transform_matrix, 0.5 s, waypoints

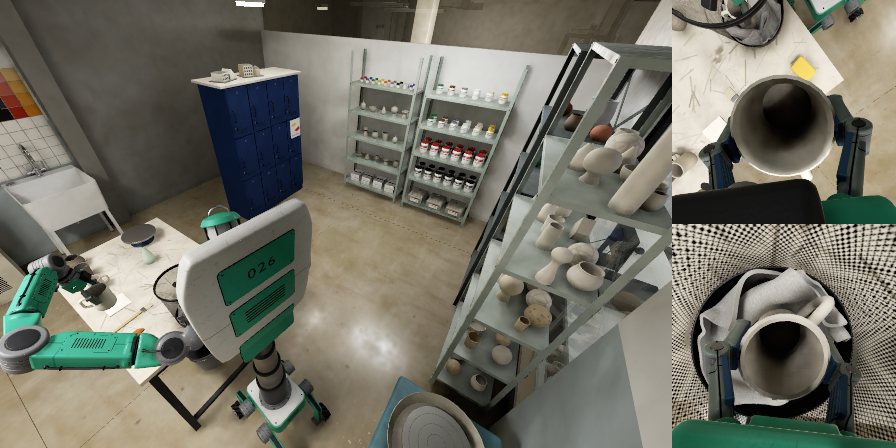R 536 119 83, 31 5 -95, 15 -99 0, 65. L 518 406 434, -10 -29 -95, -95 33 0, 78. Base. Camera -672 277 1397, 51 -60 -62, -74 -67 3
right matrix: 0.940 0.152 0.305 0.536 0.145 -0.988 0.045 0.119 0.309 0.002 -0.951 0.083; gripper: 0.065
left matrix: -0.311 -0.945 -0.098 0.518 -0.899 0.326 -0.292 0.406 0.308 -0.002 -0.951 0.434; gripper: 0.078
base: 0.000 0.000 0.000

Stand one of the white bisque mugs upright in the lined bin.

right matrix: 0.940 0.151 0.305 0.547 0.145 -0.988 0.044 0.141 0.308 0.003 -0.951 0.083; gripper: 0.055
left matrix: -0.311 -0.945 -0.098 0.517 -0.899 0.326 -0.293 0.407 0.309 -0.003 -0.951 0.435; gripper: 0.069
